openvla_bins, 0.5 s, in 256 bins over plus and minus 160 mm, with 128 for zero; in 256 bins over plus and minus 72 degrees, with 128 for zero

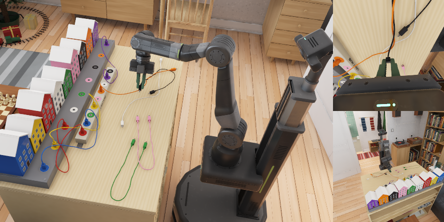R -125 -120 1554, -12 90 41, 99 15 -4, 12. Base. Camera 1962, 7 -71 -70

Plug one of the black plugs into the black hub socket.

94 93 148 189 83 99 0 128 128 128
